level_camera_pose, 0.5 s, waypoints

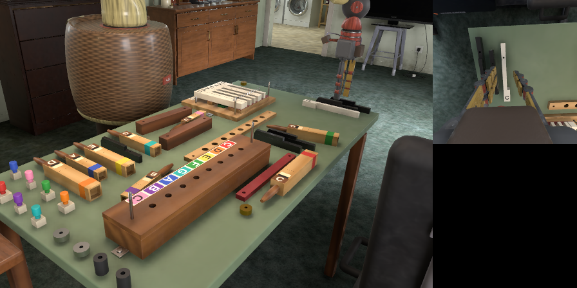R 436 391 1221, 0 100 -1, -60 0 -80, 43. Base. Camera 468, 1 44 90, 100 -3 0
R609598555500600499440500420043 B500500500

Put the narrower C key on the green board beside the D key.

R608601557500600499440500420019
